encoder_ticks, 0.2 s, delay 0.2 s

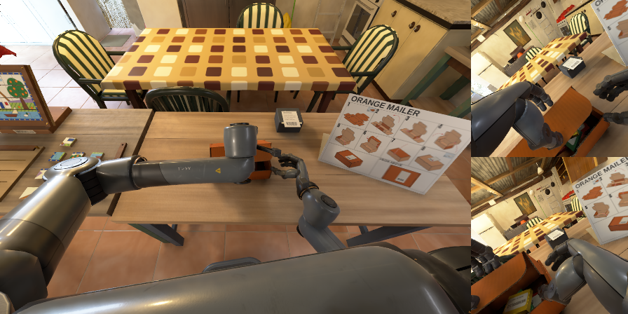R joints -36 29 -19 121 -47 -17 140, 447 -217 131, 66 62 -43, 68 -73 -1, 39, tips 17 19 123, 26 75 125, 6 74 125, -15 75 121. L joints 58 28 -76 114 19 -82 81, 489 -113 191, 9 -4 -99, -95 30 -10, 55, tips 17 -11 124, 27 -82 125, 6 -83 125, -16 -83 121. Torso joints 723. Base. Head -8 54. Camera 122 -11 668, 58 -8 -81, -14 -99 0
1637,2382,1835,3430,1517,1849,3644,39,17,19,123,26,75,125,6,74,125,-15,75,121,2705,2364,1178,3348,2266,1115,2966,55,17,-11,124,27,-82,125,6,-83,125,-16,-83,121,723,0,0,2048,1954,2668

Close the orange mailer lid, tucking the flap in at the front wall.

1672,2650,1884,3461,1738,1832,3706,67,17,5,124,27,88,125,6,89,125,-16,89,121,2704,2363,1177,3344,2264,1118,2966,56,17,-11,124,27,-82,125,6,-82,125,-16,-82,121,724,0,0,2048,1955,2667
